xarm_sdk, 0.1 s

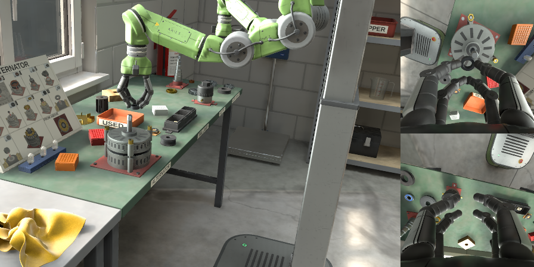R 398 -413 241, 0 0 -100, -24 97 0, 23, tips 18 -19 146, 18 20 147, -18 19 146, -18 -19 147. L 489 259 195, 0 0 -100, 92 38 0, 22, tips 19 20 146, 18 -18 146, -18 -6 146, -18 5 146. Base. Camera -84 1470 614, 26 -90 -36, -95 -31 8
right.set_servo_cartesian([397.7, -412.5, 241.4, -180.0, -0.2, -166.3])
right.set_gripper_position(155)
right.move_thumb(18.2, -19.4, 146.3)
right.move_index(18.4, 19.6, 146.5)
right.move_middle(-18.4, 19.0, 146.4)
right.move_ring(-18.4, -18.9, 146.6)
left.set_servo_cartesian([488.9, 258.9, 195.4, -179.9, -0.1, 112.6])
left.set_gripper_position(148)
left.move_thumb(18.6, 19.6, 146.1)
left.move_index(18.4, -18.4, 145.8)
left.move_middle(-18.4, -5.8, 146.2)
left.move_ring(-18.4, 5.0, 146.3)
base.move(0.0, 0.0, 0.0)

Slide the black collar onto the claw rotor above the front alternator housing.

right.set_servo_cartesian([397.7, -412.5, 241.5, -180.0, -0.2, -166.3])
right.set_gripper_position(157)
right.move_thumb(18.4, -19.8, 146.3)
right.move_index(18.4, 20.0, 146.9)
right.move_middle(-18.4, 18.4, 146.4)
right.move_ring(-18.4, -19.2, 146.7)
left.set_servo_cartesian([489.8, 259.6, 195.0, -179.9, -0.2, 112.6])
left.set_gripper_position(51)
left.move_thumb(18.6, 8.6, 142.1)
left.move_index(18.4, -3.6, 140.6)
left.move_middle(-18.4, 10.0, 138.7)
left.move_ring(-18.4, -10.7, 138.8)
base.move(-0.1, -0.2, 0.0)
